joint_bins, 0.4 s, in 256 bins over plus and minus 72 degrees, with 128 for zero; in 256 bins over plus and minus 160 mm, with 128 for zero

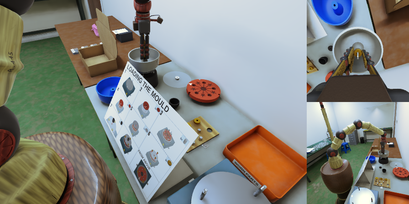R joints -31 40 20 63 1 56 -120, 660 376 185, -1 0 -100, 50 87 0, 28. Torso joints 246. Base. Camera 141 -269 613, 49 54 -69, 74 -67 1

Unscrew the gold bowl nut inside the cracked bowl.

128 128 128 128 127 128 57 76 128 128 128 128
